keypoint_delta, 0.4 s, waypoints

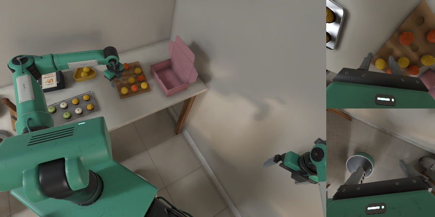R 505 662 135, 0 100 0, 87 0 -50, 110. L -204 869 685, 0 100 0, 63 0 78, 51. Base. Camera 1785, 7 86 51, 100 -9 0

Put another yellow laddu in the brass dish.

R500500499500500501500500501 L543506475496500501504500496 B500500500
